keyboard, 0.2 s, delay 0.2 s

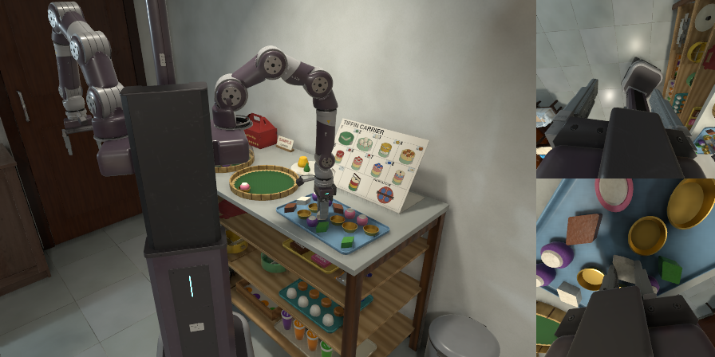R 185 761 1286, -1 100 0, 13 0 -99, 30. L -717 521 1405, 0 100 0, 90 0 44, 94. Base. Camera 790, -1 43 90, 100 3 0

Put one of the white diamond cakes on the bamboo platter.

R> r15 x1
